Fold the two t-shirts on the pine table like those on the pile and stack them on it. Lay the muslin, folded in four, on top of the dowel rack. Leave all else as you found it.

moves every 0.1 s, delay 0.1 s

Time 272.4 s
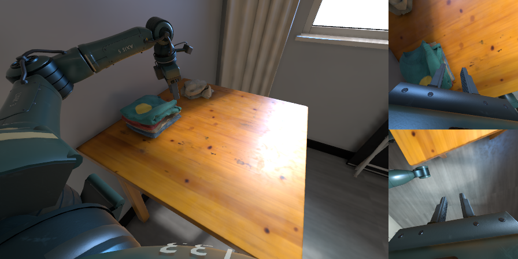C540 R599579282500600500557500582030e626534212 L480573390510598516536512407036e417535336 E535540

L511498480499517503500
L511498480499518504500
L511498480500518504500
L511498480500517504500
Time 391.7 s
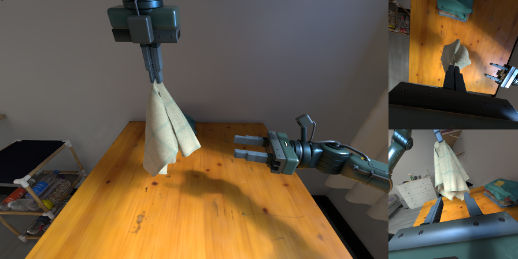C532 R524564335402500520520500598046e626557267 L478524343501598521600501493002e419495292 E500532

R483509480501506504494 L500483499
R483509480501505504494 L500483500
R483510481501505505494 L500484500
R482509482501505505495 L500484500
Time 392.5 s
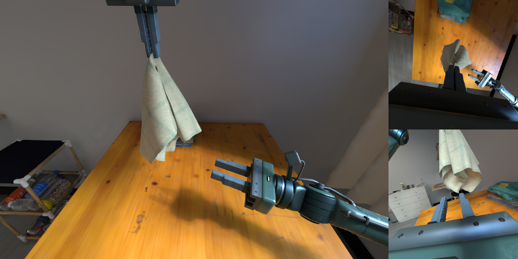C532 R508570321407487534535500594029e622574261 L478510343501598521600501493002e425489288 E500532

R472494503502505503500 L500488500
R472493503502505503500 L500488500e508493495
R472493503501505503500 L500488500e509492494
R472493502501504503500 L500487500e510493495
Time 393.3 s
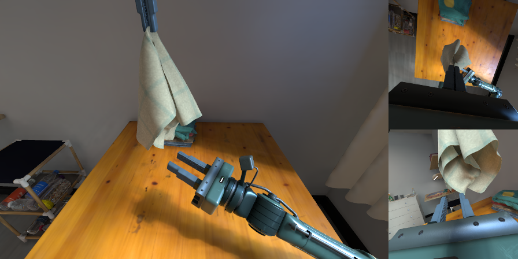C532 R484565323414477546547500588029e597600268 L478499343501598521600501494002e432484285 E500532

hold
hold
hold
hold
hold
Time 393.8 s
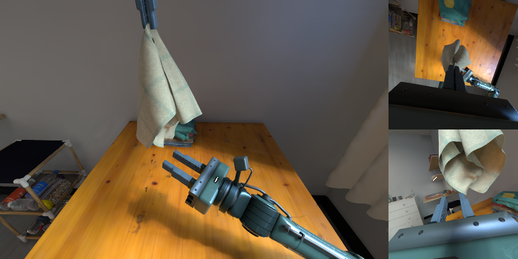C532 R483564323415476547548500588029e595601268 L478499343501598521600501493002e433484285 E500532

L500500500499500500500
hold
hold
hold
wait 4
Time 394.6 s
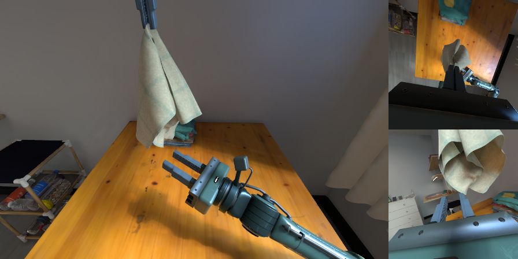C532 R483564323415476547548500588029e595601268 L478499343501598520600501493002e433484285 E500532

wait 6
Re502496503
Re505493506
R500500500e506491507
Re506490508
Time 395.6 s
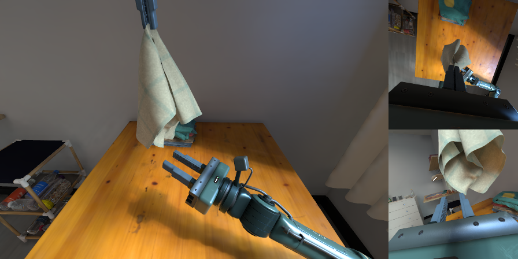C532 R483564323415476547548500588029e596600270 L478499343501598520600501493002e433484285 E500532

R499500500e506489509
Re506489510
Re507488510
Re508485511
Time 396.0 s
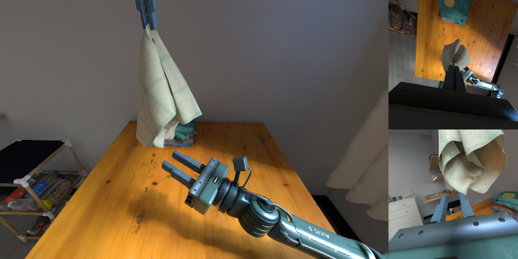C532 R483565323415476547548500588029e598595273 L478499343501598520600501493002e433484285 E500532

R500500499e508482513
Re508480515
Re508476517
Re507472518
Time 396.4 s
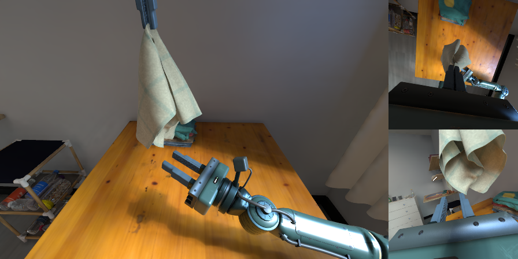C532 R483564323415476547548500588029e602588279 L478499343501598520600501493002e433484285 E500532

R499500500e504469520
R499500500e503474516
Re502486508
hold
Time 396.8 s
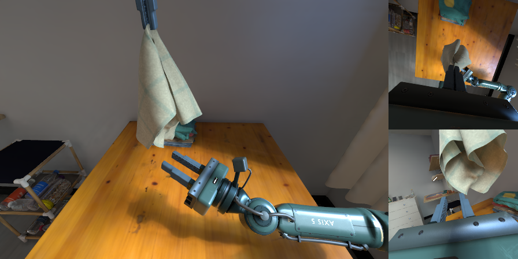C532 R483565323415476547548500588029e604577286 L478499343501598520600501493002e433484285 E500532

hold
R493497502499501499494
R487495504499502499500
R483494505499503498495
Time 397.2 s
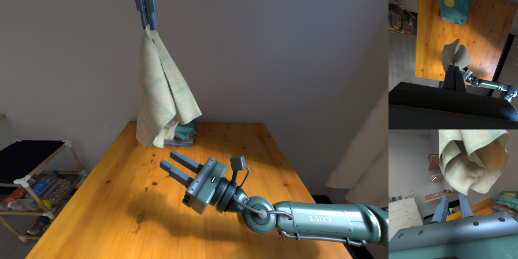C532 R481564324415477548549500587023e603575288 L478499343501598520600501493002e433484285 E500532

R484495505499503498500
R486496506499502498500
R488497507
R488496507
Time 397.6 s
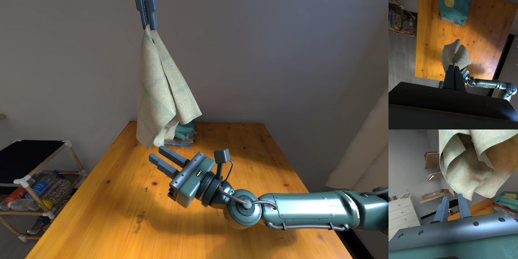C532 R474562326416480551552500585022e596572295 L478499343501598520600501493002e433484285 E500532

R489496506
R489497507
R489497507
R489497507
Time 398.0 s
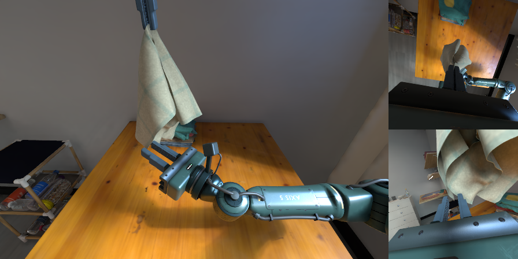C532 R469561329416480551552500585022e591571299 L478499343501598520600501493002e433484285 E500532

R490497506
R494499503
R498500501
hold
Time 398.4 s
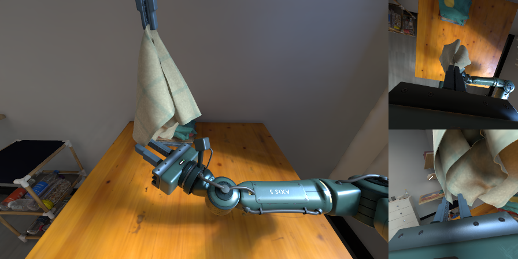C532 R466560331416480551552500585022e587570301 L478499343501598520600501493002e433484285 E500532

hold
R500500500
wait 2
R499499500
R498499500
R497499501
R497498501
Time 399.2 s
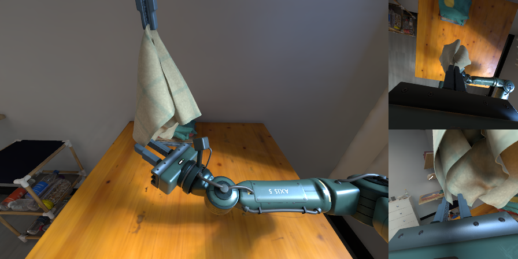C532 R465559331416480551552500585022e587570301 L478499343501598520600501493002e433484285 E500532

R498498500
hold
hold
R500500500500501500494
hold
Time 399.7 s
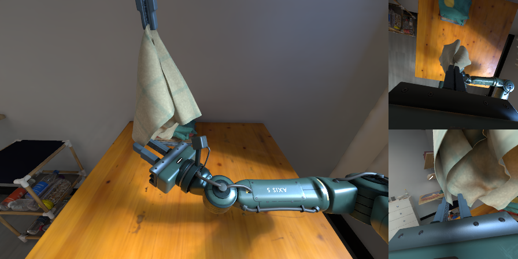C532 R465559331416480551552500585021e586570302 L478499343501598520600501493002e433484285 E500532

R500500500500500501494
R500500500
R500500500500500500496
hold
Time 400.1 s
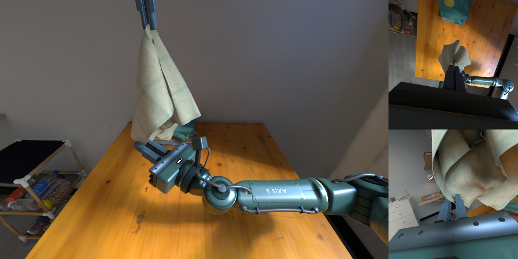C532 R465559331417479551553500585007e585570302 L478499343501598520600501493002e433484285 E500532

R500500500500500500497
hold
hold
hold
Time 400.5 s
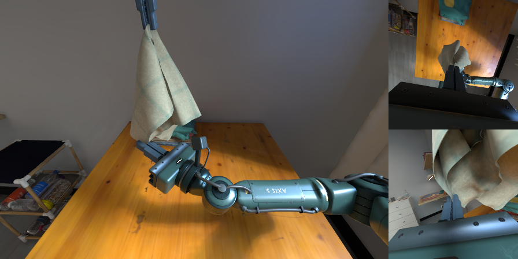C532 R465559331417479551553500585001e585570302 L478499343501598520600501493002e433484285 E500532

R507498497499500499500
R514495495499500497500
R517492494499500497500
R516492494498500497500
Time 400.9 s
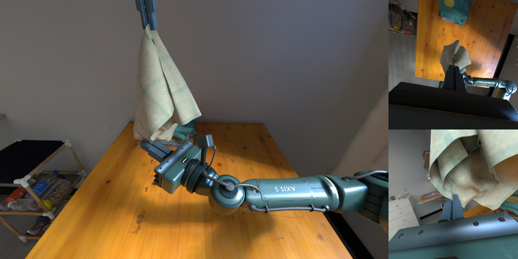C532 R469557330416482552553500585001e589568301 L478499343501598520600501493002e433484285 E500532

R516493494498500497500
R516494494498500497500
R516494494498500497500
R516493494
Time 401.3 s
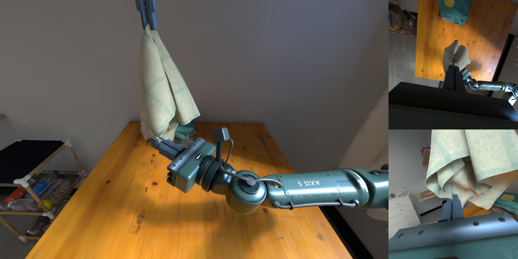C532 R476555327416487552553500585001e596561299 L478499343501598520600501493002e433484285 E500532

R516492494499499498500
R515493495498499497500
R509496497499500498500
hold
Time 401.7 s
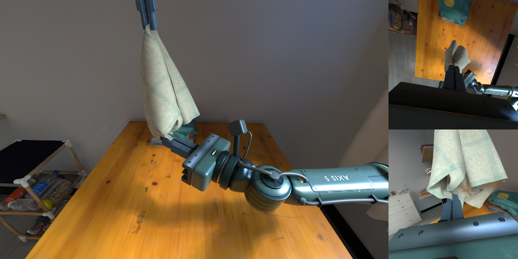C532 R482551325415491552552500585001e604554296 L478499343501598520600501493002e433484285 E500532

hold
hold
hold
hold
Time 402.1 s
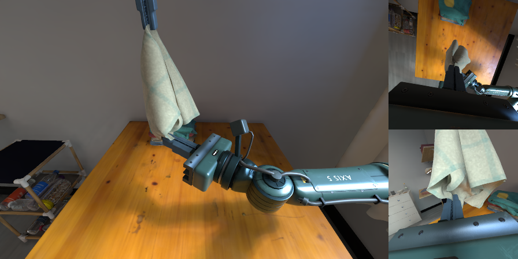C532 R482552325415491552552500585001e604553295 L478499343501598520600501493002e433484285 E500532

hold
hold
hold
hold
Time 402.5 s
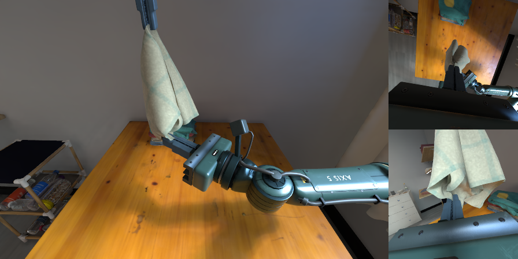C532 R482552325415491552552500585001e604553295 L478499343501598520600501493002e433484285 E500532

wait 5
R513494499501501496500 L497504500502506496500
R526487499502502493500 L495508500504512493500
R531484498503502491500 L493509499505514492500
R531485498504502491500 L495510499505515492500
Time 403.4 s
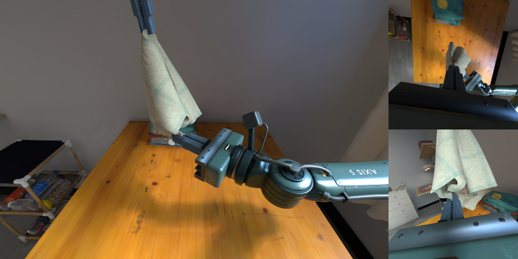C532 R490548325416496554554494584001e609547292 L476501343509597524598495482002e426485285 E500532

R531485499503503491500 L495510499504515492500
R531485500503503491500 L494510499504514491500
R530485499503502491500 L494510499504514491500
R529485500503502491500 L494510499505515492500
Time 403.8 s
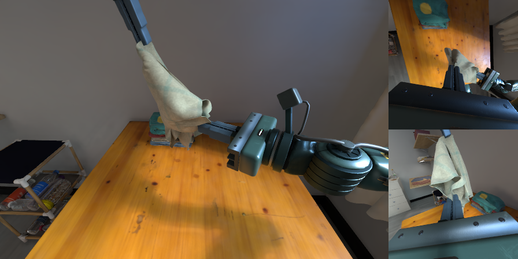C532 R503542325418504557555483581001e620534278 L474506342526593526591485461002e412491285 E500532

R527482501503503490500 L495511499505514492500
R523480502503503490500 L496512499506513491500
R519478503503503489500e501470472 L497513499507513490500
R515477504503503488500e498467474 L498513500508512489500
